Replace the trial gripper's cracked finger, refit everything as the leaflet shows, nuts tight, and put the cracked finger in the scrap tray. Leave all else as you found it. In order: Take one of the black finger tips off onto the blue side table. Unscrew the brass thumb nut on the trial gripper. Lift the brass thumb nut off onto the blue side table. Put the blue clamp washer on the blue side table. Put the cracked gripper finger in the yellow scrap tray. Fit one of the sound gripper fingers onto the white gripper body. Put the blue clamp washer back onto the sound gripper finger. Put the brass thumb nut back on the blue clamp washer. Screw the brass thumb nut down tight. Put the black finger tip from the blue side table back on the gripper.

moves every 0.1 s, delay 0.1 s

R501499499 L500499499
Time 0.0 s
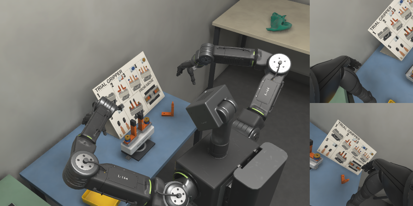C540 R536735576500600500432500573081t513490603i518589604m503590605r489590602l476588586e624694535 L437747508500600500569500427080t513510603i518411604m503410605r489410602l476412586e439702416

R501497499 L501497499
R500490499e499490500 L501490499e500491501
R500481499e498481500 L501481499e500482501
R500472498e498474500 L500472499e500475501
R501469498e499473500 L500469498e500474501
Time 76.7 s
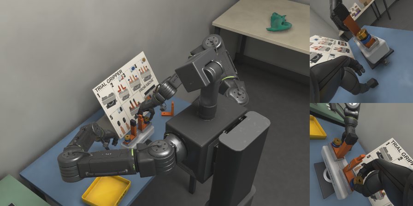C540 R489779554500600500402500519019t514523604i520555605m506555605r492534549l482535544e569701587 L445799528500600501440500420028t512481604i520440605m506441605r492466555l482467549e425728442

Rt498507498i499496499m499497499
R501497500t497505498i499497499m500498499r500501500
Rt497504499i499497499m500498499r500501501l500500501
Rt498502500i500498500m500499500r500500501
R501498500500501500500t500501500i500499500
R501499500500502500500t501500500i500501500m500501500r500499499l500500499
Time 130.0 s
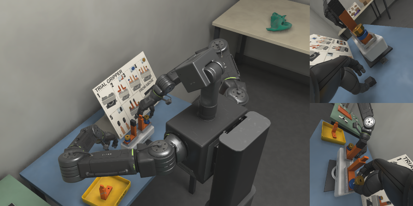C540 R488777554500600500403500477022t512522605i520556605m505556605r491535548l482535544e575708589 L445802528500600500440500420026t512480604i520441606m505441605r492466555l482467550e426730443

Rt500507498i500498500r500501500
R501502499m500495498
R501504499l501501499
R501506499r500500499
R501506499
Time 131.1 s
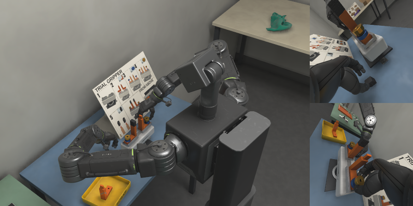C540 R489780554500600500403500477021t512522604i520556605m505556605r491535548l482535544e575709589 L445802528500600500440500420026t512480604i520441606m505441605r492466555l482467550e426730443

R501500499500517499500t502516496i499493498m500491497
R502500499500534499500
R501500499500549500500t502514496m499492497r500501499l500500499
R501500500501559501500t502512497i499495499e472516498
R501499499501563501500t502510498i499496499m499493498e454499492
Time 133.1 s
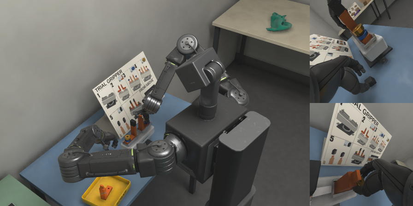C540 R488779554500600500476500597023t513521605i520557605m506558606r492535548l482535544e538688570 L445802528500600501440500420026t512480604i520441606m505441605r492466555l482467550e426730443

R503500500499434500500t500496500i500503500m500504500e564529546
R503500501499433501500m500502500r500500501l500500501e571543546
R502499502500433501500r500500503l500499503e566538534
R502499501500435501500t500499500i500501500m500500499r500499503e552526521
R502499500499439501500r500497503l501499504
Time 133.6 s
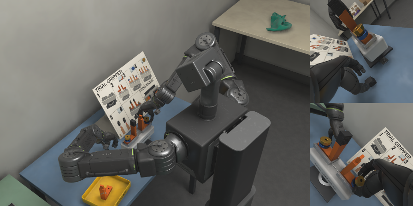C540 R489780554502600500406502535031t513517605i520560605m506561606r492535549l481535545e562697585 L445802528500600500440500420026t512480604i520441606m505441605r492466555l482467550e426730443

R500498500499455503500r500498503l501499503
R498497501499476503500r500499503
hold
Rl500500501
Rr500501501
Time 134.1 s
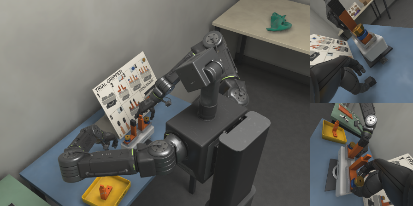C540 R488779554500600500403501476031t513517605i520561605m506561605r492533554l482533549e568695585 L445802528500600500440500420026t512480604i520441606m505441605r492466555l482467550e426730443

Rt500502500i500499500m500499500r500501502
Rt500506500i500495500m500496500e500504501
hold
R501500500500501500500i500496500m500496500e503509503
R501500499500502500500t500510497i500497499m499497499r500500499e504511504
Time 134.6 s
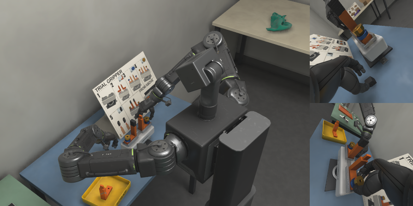C540 R488779554501600500403501476024t513521605i520557605m506558605r492534556l482533550e569696586 L445802528500600500440500420026t512480604i520441606m505441605r492466555l482467550e426730443

R502501498500517500500t502525490i498489496m499490496r500500498l500500498e509530509
R502501499500539499500t503532486i498485495m499486494r500500497
R500499500500558501500t505532485i498485495l501500498
R499499500501567502500t506530486i498484495m500485494r500500498l501501498e470521499
R499499500501569502500t505527488i498485495m500486494r500500498e449497488
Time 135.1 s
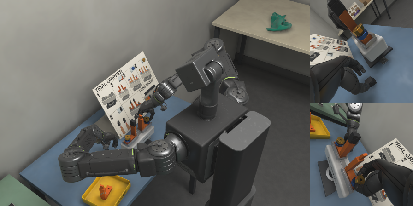C540 R489780554502600499403502524018t512526604i520556605m505556604r492534553l482533548e570707588 L445802528500600500440500420026t512480604i520441606m505441605r492466555l482467550e426729443

R499499499501569501500t503523490i498488496m500490496r500500498l500500498e433472475
R500499500501568500500t502517494i498492498m500493498r500500498l500500498e427457461
R500499500502568500500t502512497i498495499m500496499r500500498e429451450
R501498500503552500500t502508498i499497499m500498499r500500498l500500498e448462456
R501498500502530500500t502505499i499498500m500499500r500500498
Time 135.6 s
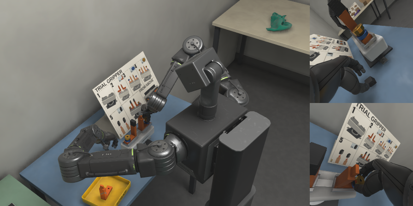C540 R488780554500600498471502596020t512524604i520556605m505556604r492534550l482534545e544697578 L445802528500600500440500420026t512480604i520441606m505441605r492466555l482467550e426730443

Rt502504499i499498499r500501498l500501499
Rt502508498i499495499m500496499r500501499
Rt503516495i499492497m500492497r499501500
Rt503519493i499491497m500492496
R501499500501499500500t501509498i499496499m500497499r500501500e498496497
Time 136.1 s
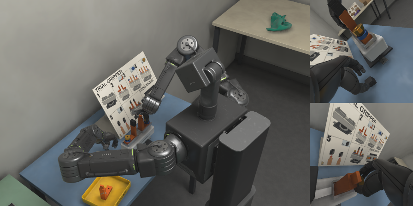C540 R488779554500600500487500599020t513524604i520556605m505556604r492535548l482535544e537692571 L445802528500600500440500420026t512480604i520441606m505441605r492466555l482467550e426730443

R501499500500496500500t500499500i500501500m500501500r501500500e499492496
R501499501500480500500t500498500i500502500m500502500e507484497
R501500500500459500500t500498500i500503500m500503500
R502499500500442500500t500498500i500503500m500503500e541499525
R503499500499435500500t500498500e559522541
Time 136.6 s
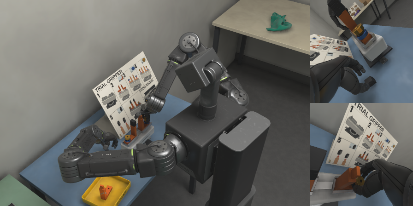C540 R488780554500600500458500591025t513521604i520558605m505559604r492535548l482535544e539687571 L445802528500600501440500420026t512480604i520441606m505441605r492466555l482467550e426730443

R503499500499433500500t500498500e571539547
R503500501500433501500t500497500r500499501l500499501e569539538
R502500501500435501500t500498500r500498502e555530524
R502500500499437501500i500501500r499499505l501498503e534508510
R500498500499449502500l500499504
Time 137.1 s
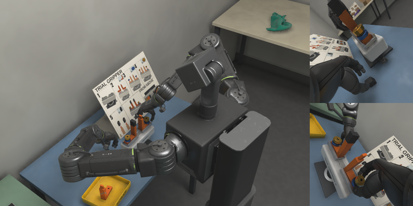C540 R489780554503600500401503512030t513518604i520560605m505561605r492533550l482534544e566699586 L445802528500600500440500420026t512480604i520441606m505441605r492466555l482467550e426730443

R498497501499470503500i500501501m500500501
Rr500501502l500500502
Rr500500502
Rl500500501
Rr500500501l500500502
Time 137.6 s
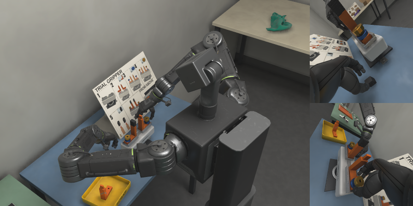C540 R488779554500600500403500476031t513518604i520561606m505561606r492533555l482533549e569696586 L445802528500600500440500420026t512480604i520441606m505441605r492466555l482467550e426729443

Rt500504501i500494500m500495500
hold
Rt500505500e502506502
R501500499500501500500t500512497i499493498m500494498r500500499l500500499
R502501498500511500500t500503499i500499499m500499499r500500501l501500500e509524508
R502501498500533499500r500500501
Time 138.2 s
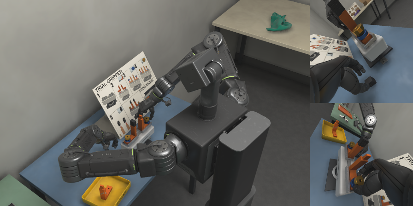C540 R488779554501600500403501477022t513521605i520556606m505556605r492534555l482533550e569697586 L445802528500600500440500420026t512480604i520441606m505441605r492466555l482467550e426730443

R502500500500553500500t500502500
R500498501501565501500t500503500i499499500e478527502
R500497501501568502500t501512497i499494499m500493498r500500498l500500499e457511492
R500498499501569502500t503522492i498488497m499488496l500500498e439487481
R500499498502568501500t503523491i498487496m499490496r500500497e428464467
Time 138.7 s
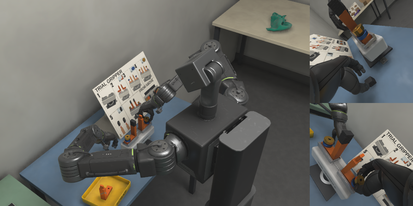C540 R489780554502600499412502548021t512523605i520557605m505557605r492534556l483533550e565709588 L445802528500600500440500420026t512480604i520441606m505441605r492466555l482467550e426730443

R500498499502568500500t503516495i498491498m500494498l501500498e425448451
R500497500503558500500t504511497i499494498m500496499r500500498l501500498e439453450
R500497500503537500500t504508498i499495499m500497499r500500498
Rt504506499i499496499m500498500r500500498l500500498
Rt503504499i499497499m500499499r500500498l500500498
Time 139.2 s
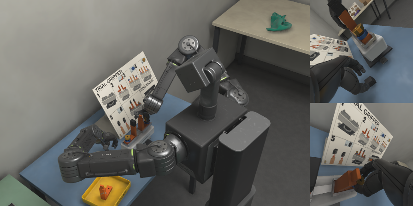C540 R488780554500600500483500599020t511524604i520556605m505556605r492533552l483533547e538693573 L445802528500600501440500420026t512480604i520441606m505441605r492466555l482467550e426730443

R501498501500501500500t503503499i500497499r500501498
Rm501500500l500501499
R501499500500499500500t501502500i500499500m500500501r500501500l500501500e500495498
R501499499500497500500t500501500i499500500r500499501l500500501e499493496
R501499499500486500500t499500500i500501500m499501500r500499501e503485495
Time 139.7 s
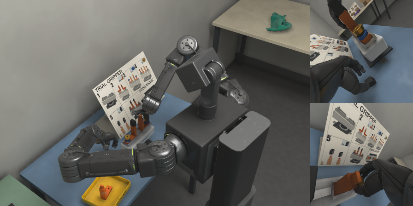C540 R488780554500600500487500599022t512522604i520556605m505557605r492534550l482534545e537692571 L445802528500600500440500420026t512480604i520441606m505441605r492466555l482467550e426730443

R501500500500466500500t500499500i500502500m500502500e516484503
R501500500499447500500t500498500i500502500m500503500e535494520
R502500500499437500500t500497500i500503500m500503500e555516539
R503499500499433500500t500497500i500503500e569534547
R503499501500433501500r500500501l500500501e570541541
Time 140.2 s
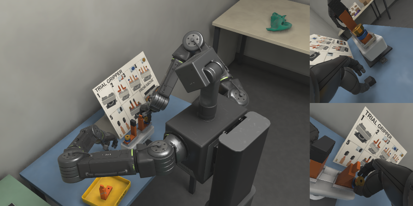C540 R488780554501600499437501578027t511520605i520559605m505559606r492533551l482533546e547689576 L445802528500600501440500420026t512480604i520441606m505441605r492466555l482467550e426730443

R502499501500434501500t501498500r500500503e560533528
R502500500499437501500t501499500m501501500l500499502e542517515
R501499500499444502500r500501503
R499498501499463503500t501500500r500500501l500500501
Rr500500501l500500501
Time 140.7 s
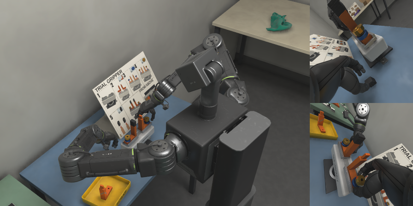C540 R489780554503600500400503491031t512517605i520561605m505561606r492533554l482532548e569699586 L445802528500600500440500420026t512480604i520441606m505441605r492466555l482467550e426729443

Rl500500502
Rr499500501
hold
Rt500504500i500496500m500496500
Rt500505500i500495500m500494500
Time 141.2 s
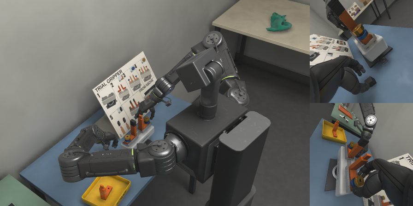C540 R488780554500600500403500476031t513517605i520561605m506561606r491533555l482532550e569696586 L445802528500600500440500420026t512480604i520441606m505441605r492466555l482467550e426729443

Rt500505500i500495500e502506502
R501499499500501500500t501516496i499492498m499492497r500501499l501501499
R502500498500506500500t503530488i498486495m499486493r500500498l501500498e507518506
R502500498500526499500t504532485i498485494m499485492r500500497l501500498e507533509
R501500499500548500500t503529488i498486495m500486494l501500498
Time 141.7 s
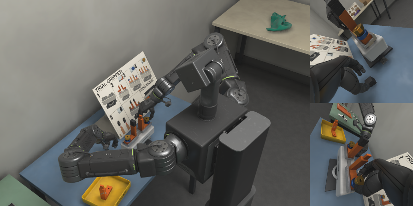C540 R489780554501600500402501481019t512524604i519555605m505556605r491534554l482533549e570698586 L445802528500600500440500420026t512480604i520441606m505441605r492466555l482467550e426730443

R500499500501563501500t504525490i499487496r500500498l501500498
R500498500501568502500t504522491i498487496m500486495r500500498l500500498e462515495
R500499499501568502500t504518494i498491498m500490497r500500498l500500498e443491484
R500499499501568501500t503513497i498494499m499493498r500500498l500500498e431468471
R500499499501568500500t502509498i499495499m500495498r500500498e426450456
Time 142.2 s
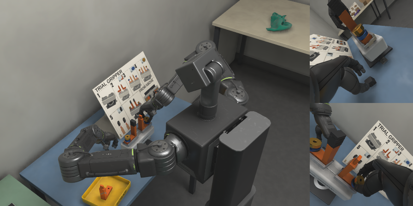C540 R489780554501600498427501568019t512524604i520555605m505556605r492533551l482533546e561708587 L445802528500600500440500420026t512480604i520441606m505441605r492466555l482467550e426730443

R501498500502563500500t502506498i500497499m500496498r500501498l500501498e434449449
R501498500502543500500t502505499m500497499l500501499e456465460
R501498500502522500500t502503499i499498499l500501500
Rt502508498i499496499m500494498r500501500
Rt503514496i499493498m500491497l500501500
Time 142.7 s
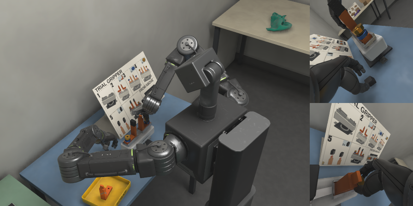C540 R488780554500600500487500599021t512523604i520556605m505557605r492534549l482534544e538692572 L445802528500600500440500420026t512480604i520441606m505441605r492466555l482467550e426730443

Rt503518495i499491498m500490497r500501499
Rt502519494l500501499
Rt502514496i499494498m500492497
Rt501511497i499495499m500494498r500501499
R502499501t501508498i499497499m500496498
Rt501506499i499498500m500497499
Rt501504499r500500501l501500501
Rt501504499i499499499r500499502l501499501
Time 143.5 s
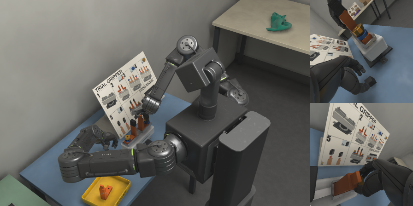C540 R488779554500600500487500599021t513522604i520555605m505556605r492536548l482535543e537691571 L445802528500600501440500420026t512480604i520441606m505441605r492466555l482467550e426730443

Ri499499499m500498499l501499502
hold
R501499500500499500500t500502500m500499500
R501499500500497500500t499500500i500500501m500500501r500501499l500501499e499494496
R501499500500482500500t500499500i500501500m500501500e505485496
R501500500500461500500t500499500i500502500m500502500
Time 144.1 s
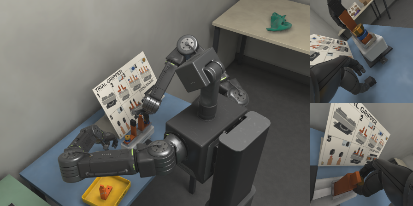C540 R488779554500600500485500599023t513521605i519556605m506557606r492536549l482535545e537691571 L445802528500600500440500420026t512480604i520441606m505441605r492466555l482467550e426730443

R502500500500444500500t500498500i500503500m500503500e539498524
R503500499499436500500t500497500i500504500m500504500e557521540
R503499500499433500500t500497499e570537546
R502499501500432501500t500498500r500500501l500499501e569539538
R502499502500434501500r500500503l501498503e558531525
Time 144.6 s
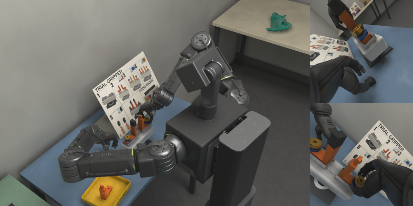C540 R489780554502600499415502552031t513517604i519560605m506561606r492536549l482535544e554693581 L445802528500600500440500420026t512480604i520441606m505441605r492466555l482467550e426730443

R502500500499437501500r500498505e536512511
R500498500499447502500t500501500r500499503l500499502
R498497501499467503500l500500501
R498497501r500500502l500500501
Rl500500501
